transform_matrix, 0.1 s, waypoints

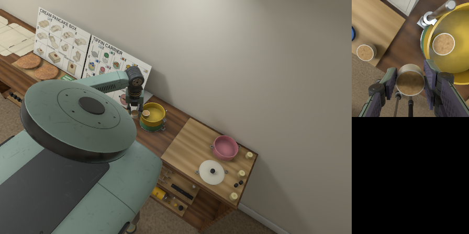R 510 157 142, 1 0 -100, 58 -81 0, 39. Base. Camera -34 -275 1037, 57 21 -79, 52 -84 15
matrix: 0.813 0.582 0.005 0.510 0.582 -0.813 0.004 0.157 0.007 0.000 -1.000 0.142; gripper: 0.039
base: 0.000 0.000 0.000

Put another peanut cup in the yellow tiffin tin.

matrix: 0.663 0.748 0.004 0.517 0.748 -0.663 0.001 0.125 0.003 0.002 -1.000 0.158; gripper: 0.036
base: 0.001 0.000 -0.001
